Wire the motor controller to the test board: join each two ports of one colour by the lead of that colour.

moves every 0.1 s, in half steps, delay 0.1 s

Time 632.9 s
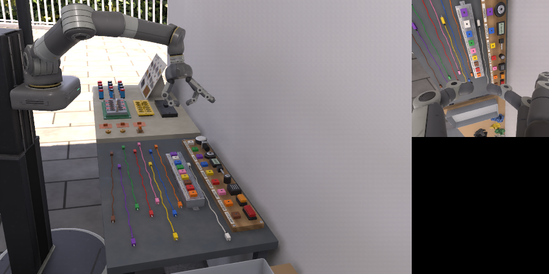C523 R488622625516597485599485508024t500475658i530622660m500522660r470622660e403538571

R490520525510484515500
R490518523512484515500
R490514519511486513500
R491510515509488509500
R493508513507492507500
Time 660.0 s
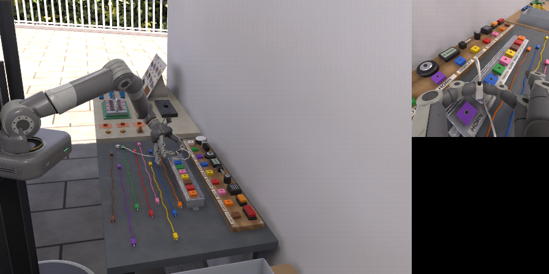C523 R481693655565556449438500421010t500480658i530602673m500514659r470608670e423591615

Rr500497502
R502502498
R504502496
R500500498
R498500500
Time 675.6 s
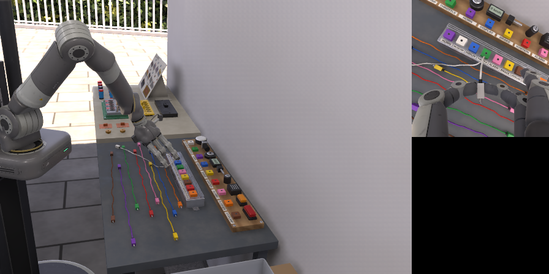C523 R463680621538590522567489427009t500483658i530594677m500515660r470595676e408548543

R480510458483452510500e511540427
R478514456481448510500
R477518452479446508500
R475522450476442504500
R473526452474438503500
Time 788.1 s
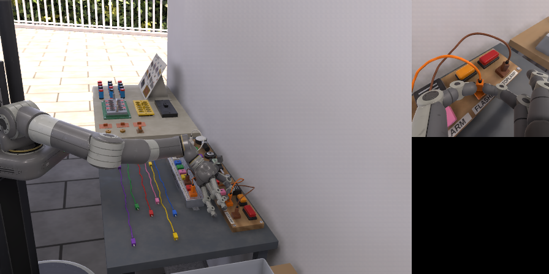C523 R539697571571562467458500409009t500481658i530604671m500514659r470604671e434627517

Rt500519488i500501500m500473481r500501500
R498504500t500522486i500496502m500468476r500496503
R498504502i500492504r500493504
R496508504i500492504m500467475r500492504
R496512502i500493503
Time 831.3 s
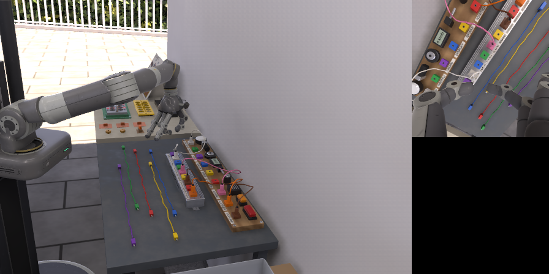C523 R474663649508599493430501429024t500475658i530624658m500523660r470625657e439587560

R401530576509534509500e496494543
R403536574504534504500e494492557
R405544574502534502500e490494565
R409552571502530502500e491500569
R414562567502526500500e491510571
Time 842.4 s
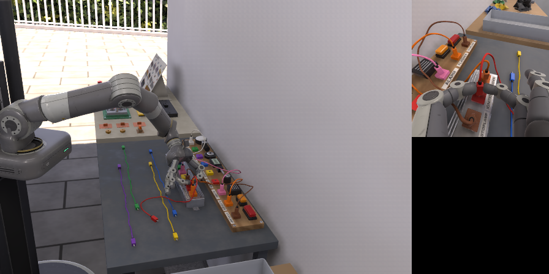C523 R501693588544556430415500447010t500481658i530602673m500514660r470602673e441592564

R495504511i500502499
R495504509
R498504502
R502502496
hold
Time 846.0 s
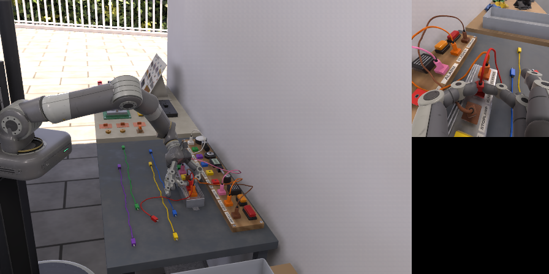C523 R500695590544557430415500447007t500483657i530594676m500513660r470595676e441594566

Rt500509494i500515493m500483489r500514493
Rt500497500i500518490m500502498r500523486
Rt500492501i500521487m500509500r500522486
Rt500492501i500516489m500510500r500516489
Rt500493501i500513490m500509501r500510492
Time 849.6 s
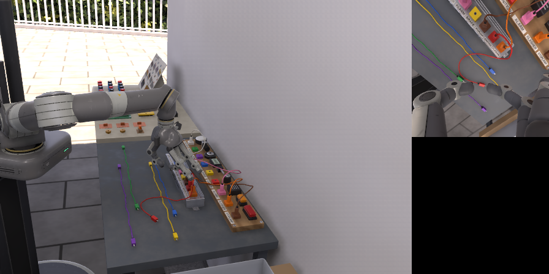C523 R476667568502600503590500457024t500475658i530625657m500522660r470625657e408588494

R485528467496438500500e489556469
R487530469498438500500e487560469
R485532471500436500500e485562471
R485534471500436500500e485564475
R487536473498438500500e488570479
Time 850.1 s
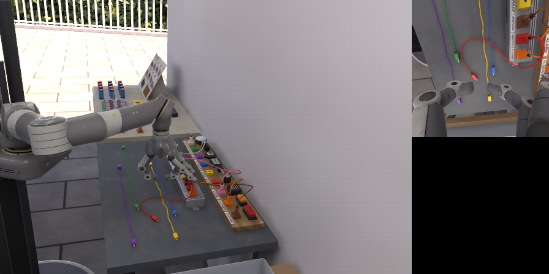C523 R472675559500600501598499518024t500475658i530625657m500522660r470625657e405605485

R489540475498440500500e486570481
R488550477500448500500e484572483
R487560475500460500500e480572486
R490562477498478500500e481564490
R492558485498492500500
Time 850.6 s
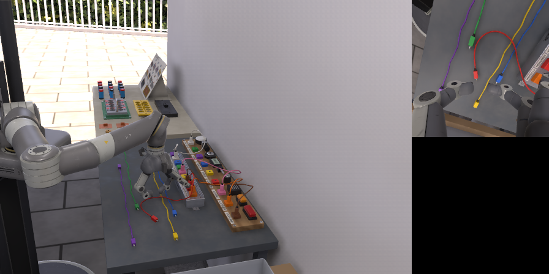C523 R469688552500600501576499565024t500475658i530625657m500522660r470625657e400625480

R495546494
R496536498
R500520500
R500506498
hold
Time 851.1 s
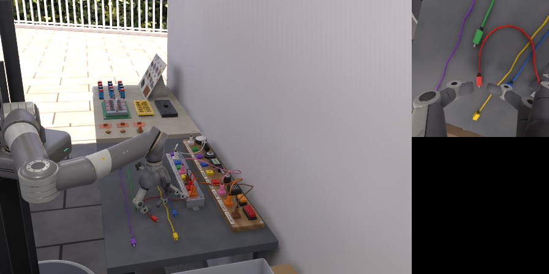C523 R467700549500600501573500568024t500475658i530625657m500522660r470625657e398634479

hold
hold
R500512500500498500500
R498526498500496500500e494528501
R498536498500496500500e492540503
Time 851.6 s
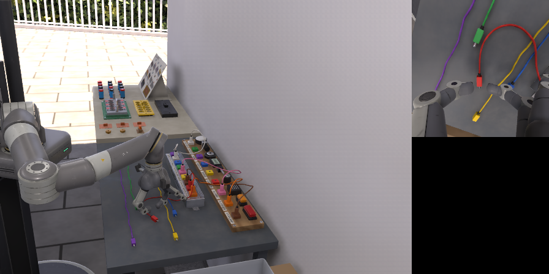C523 R467701549500600500572500569024t500475658i530625657m500522660r470625657e397635479

R500540500500494498500
R500534500
R500524500
R500518500
R500514500
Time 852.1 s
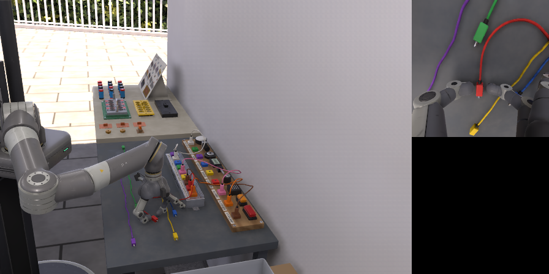C523 R467710549500600501570499571024t500475658i530625657m500522660r470625657e396644480

R500508500
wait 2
Rt500504501m500496501
hold
Rm500496501
Rt500503500m500495500
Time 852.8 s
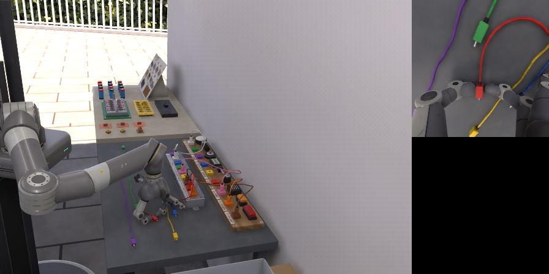C523 R467711549501600500570499571017t500478657i530625657m500519660r470625657e396644480

Rt500503500m500495500
Rm500495500
Rt500498501m500500501
Rt500499500i500499501m500498499r500499501
Rt500501499i500496504m500496498r500496503
Rt500503499i500491507m500494497r500491507
Ri500491507r500492507
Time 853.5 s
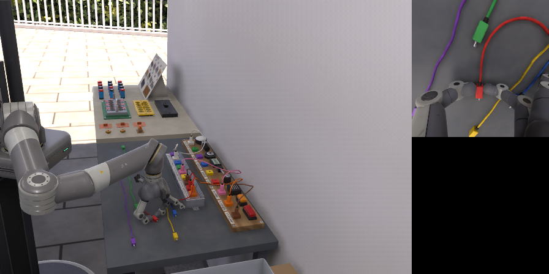C523 R467711549501600500570499571011t500480657i530624658m500515659r470623658e396645480

Rt500504499i500492506m500494497r500492506
Ri500492506r500492506
R498504498
R498500498i500492506m500493498r500492506
R498494498e508492503
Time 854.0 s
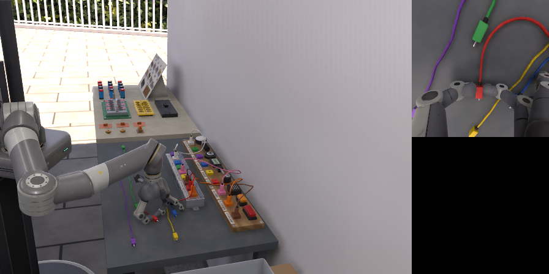C523 R467711549502600501570498571009t500481657i530617663m500514659r470617663e395645480

R500488500t500504499i500492505r500492505e510488503
R500484500i500492505r500492505e510482501
R500476500t500505499i500492505r500492505e510474499
R500464500i500492505m500492496r500492505e508470497
R500462500i500492505r500492504e506472497
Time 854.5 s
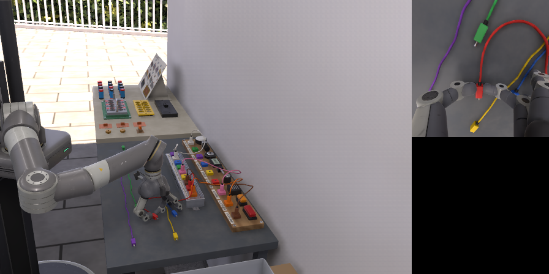C523 R467707549501600501570499571009t500481657i530607670m500514660r470607670e396642480

R500470500
R500482500
Rr500496502
R500498500
hold
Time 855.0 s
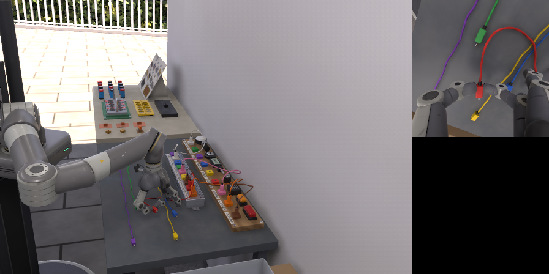C523 R467700549501600500570499571009t500481658i530599675m500514660r470598675e397637479

hold
R500482500
R502460500500502502500
R506436501500506502500e510446499
R512420503500514500500e515436505
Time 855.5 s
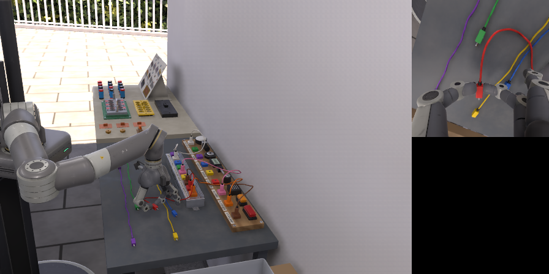C523 R467696549500600500571500571009t500481658i530599675m500514660r470595676e397632479

R517406504502526502500
R521396506504538504500e511400511
R525392506509550507500e505402514
R529392505515558509500e500408516
R533392507519562506500e493420515
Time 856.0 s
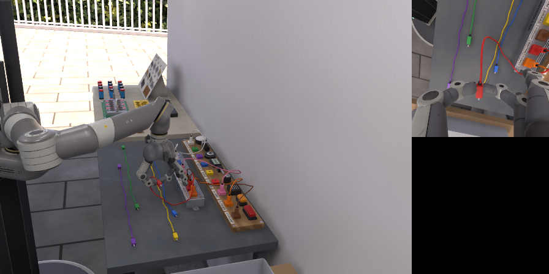C523 R472669550498600504589500546009t500481658i530599675m500514660r470595676e400608481

R535394509522562504500
R539396508522560502500
R541398508522560500500
R545400512524560498500
R551402511523560494500e485458512
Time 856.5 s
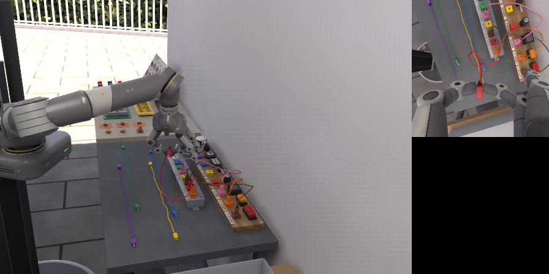C523 R483640553503597524599500488009t500481658i530599675m500514660r470595676e397588486

R560408512521562492500e487460513
R564414516519562490500e490458517
R575424523517560486500
R583436528516560482500
R592458535514562480500
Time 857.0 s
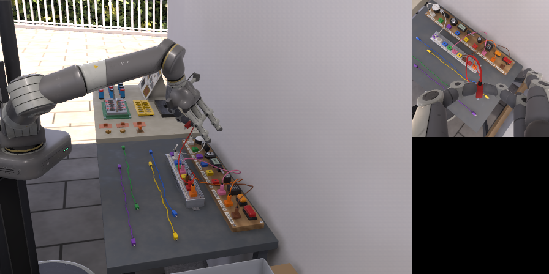C523 R501614558529590533575501434009t500481658i530599675m500514660r470595676e395575491

R595480543512562479500
R592512553510562477500
R580540558506560477500
R554554555504552478500
R531558547502544480500
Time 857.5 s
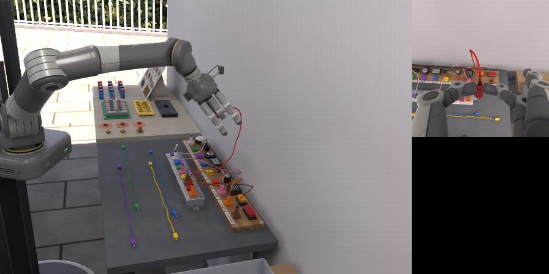C523 R526612570559579516525501403009t500481658i530599675m500514660r470595676e401561508

R518560540500540482500e517458587
R512564539498538482500e525470588
R508568539496538484500e535484587
R504568538494536484500e545502586
R503582546494532482500e557522585
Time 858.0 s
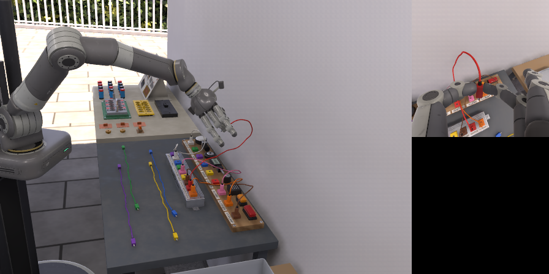C523 R533628581572568490485501401009t500481658i530599675m500514660r470595676e407551531

R500600556492530483500e571544583
R498610560492520485500e574558575
R496614561493508489500e566564562
R492616557e560570552
R492616557e553572547
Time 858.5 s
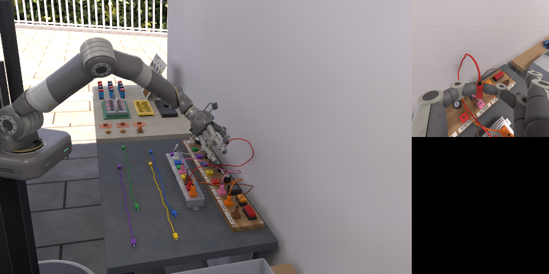C523 R534654595577557471464500407009t500481658i530599675m500514660r470595676e425563552

R493612551e547572544
R494606545e540572540
R495590533e531564531
R498570518
R501550506
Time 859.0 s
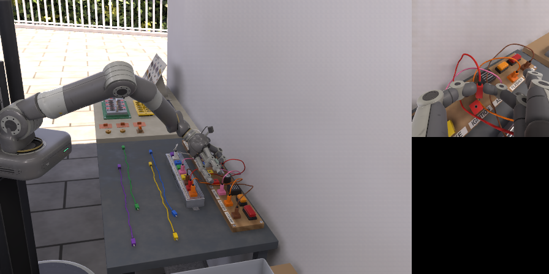C523 R532683608577556470464499407009t500481658i530599675m500514660r470595676e437583564

R502536500
R500522500
hold
hold
hold
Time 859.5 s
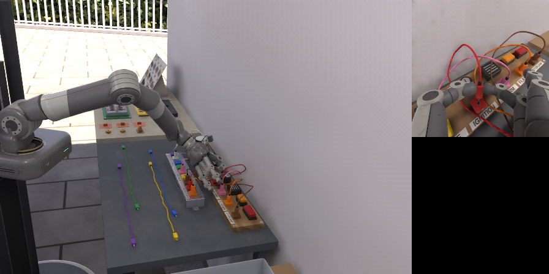C523 R532692609577556470464500407009t500481658i530599675m500514660r470595676e440589566

hold
R498508502
R494518503502500498500t500504498m500493497r500499500
R494520503m500494497
R496516502t500503499i500501499r500501499
R496510500m500495498r500503499
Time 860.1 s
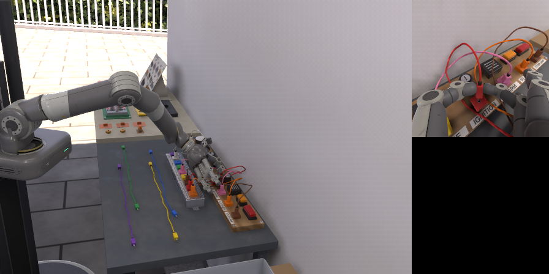C523 R532695610577556471464501407009t500481658i530599675m500514660r470594676e440591567

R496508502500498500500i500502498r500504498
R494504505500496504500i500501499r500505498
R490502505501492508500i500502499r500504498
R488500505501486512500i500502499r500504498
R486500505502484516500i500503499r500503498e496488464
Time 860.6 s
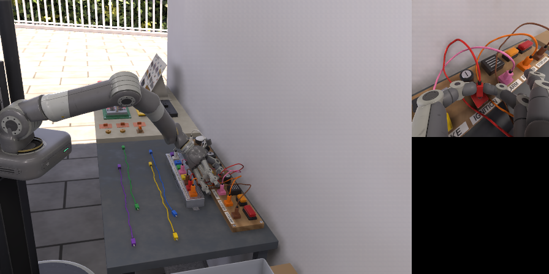C523 R530697611576559473467499406009t500481658i530600674m500514660r470600674e440591566

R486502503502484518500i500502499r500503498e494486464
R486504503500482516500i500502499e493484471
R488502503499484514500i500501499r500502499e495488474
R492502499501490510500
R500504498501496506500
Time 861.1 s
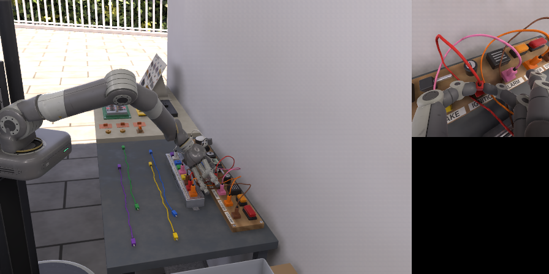C523 R527698612570570484482496402010t500481658i530604672m500514660r470603672e439587558

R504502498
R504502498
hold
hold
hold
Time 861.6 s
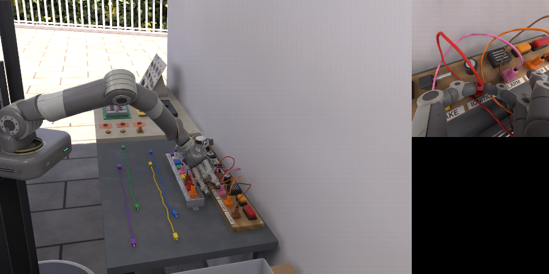C523 R527698612568572486484495401009t500481658i530604672m500514660r470604672e439587556

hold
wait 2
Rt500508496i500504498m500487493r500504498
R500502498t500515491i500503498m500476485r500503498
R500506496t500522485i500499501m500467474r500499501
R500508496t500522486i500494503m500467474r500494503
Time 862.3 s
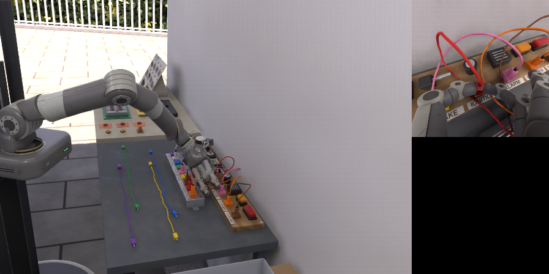C523 R527699612568572486484495401007t500482657i530607670m500513660r470606670e439587556

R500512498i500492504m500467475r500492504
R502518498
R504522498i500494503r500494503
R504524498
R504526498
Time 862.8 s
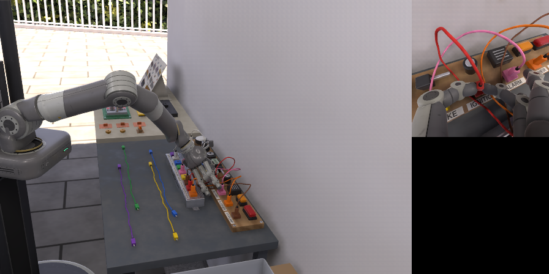C523 R527700612569571486484496401007t500483657i530598675m500513659r470598675e439588557

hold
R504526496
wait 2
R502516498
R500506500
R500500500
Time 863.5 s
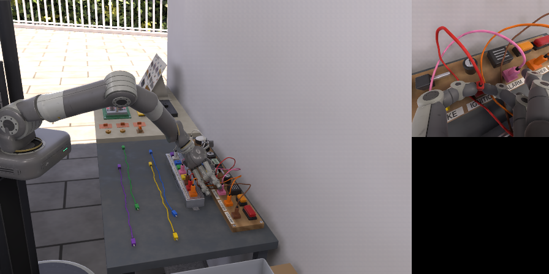C523 R527700612568572486484496401007t500483656i530596676m500513659r470596676e439588557

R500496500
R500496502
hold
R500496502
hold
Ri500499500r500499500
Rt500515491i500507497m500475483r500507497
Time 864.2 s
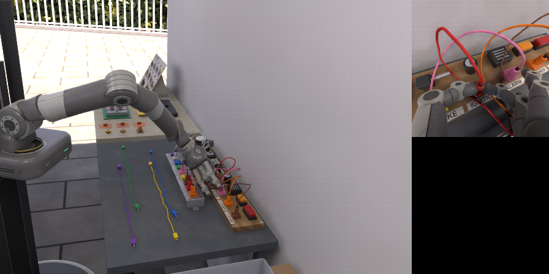C523 R527700612568572486484495401007t500483657i530596676m500513660r470596676e439587557

Rt500503497i500519489m500493494r500517491
Rt500493501i500522487m500507500r500526484
Rt500492501i500520486m500510500r500523484
Rt500492502i500514489m500510501r500516487
Rt500495501r500508493
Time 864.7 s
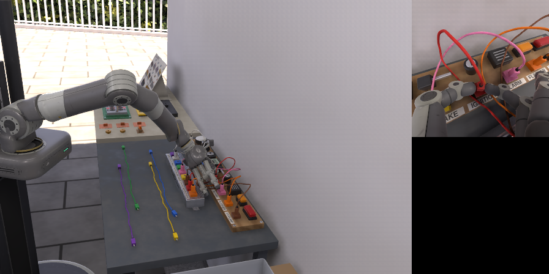C523 R527699612568571486484495401019t500478657i530619662m500520660r470621661e439587557

Rt500498500m500501500r500508493
R498502496r500508492
Rt500501500r500508492
R496500496r500508492
R492484499r500508492
R488468505e492480497
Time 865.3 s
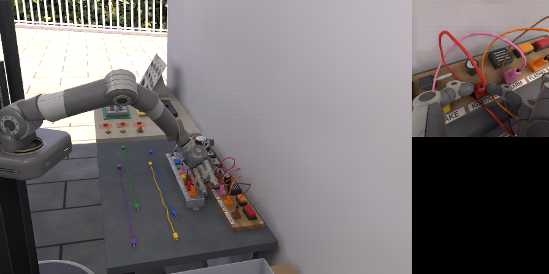C523 R527699612569571487485495401024t500475658i530624657m500523660r470625657e439587557

R485454530e491478513
R487444556500502502500r500500499e489474531
R482422564501502506500r500496504e481460532
R472404559503504514500r500495505e478456520
R460402542507516525500r500497503e488476499
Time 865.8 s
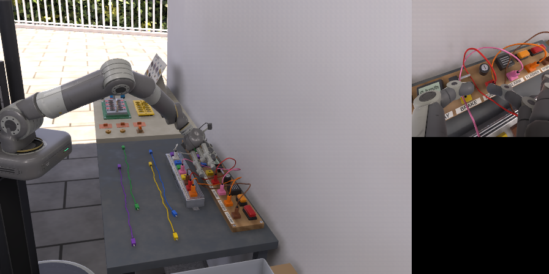C523 R523682624566574486484496401024t500476658i530624657m500523660r470627655e435579561

R447412529510530535500r500500499e503504488
R429430529514540541500r500501499e502504502
R411450533518546542500r500502498e496494519
R397470538522550540500r500502498e494490517
R391492539526550540500r500503497e495490507
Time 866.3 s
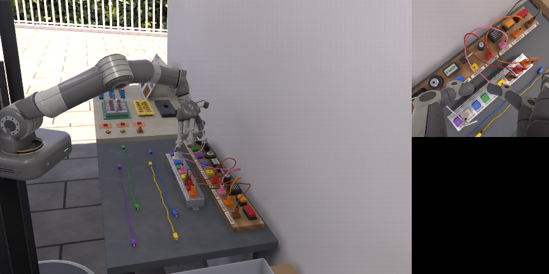C523 R502662634532593482453499412024t500476658i530625657m500523660r470623659e433575562

R391510537530550537500e495490490
R391522537529550533500e496492476
R391536539524552522500r500504496e492488483
R391552539513554513500e488482503
R401566536505552506500e490484523
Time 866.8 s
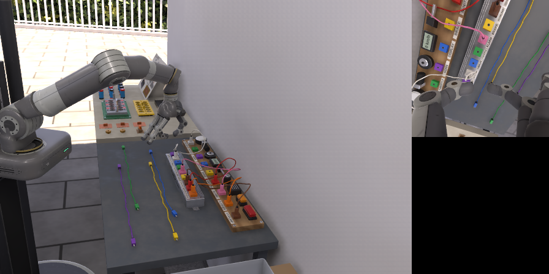C523 R471668645502600499417502444024t500476658i530625657m500523660r470622659e431571560

R415578531502548502500
R432584523502536502500
R447582517500522502500
R463572512500510502500
R479558508
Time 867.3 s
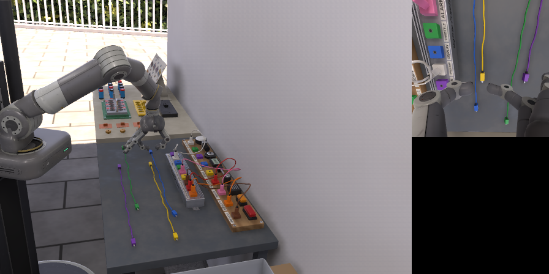C523 R451690653501600500403500476024t500476658i530625657m500523660r470622659e430570569

R488546503e515528507
R494534501
R498520500
hold
hold
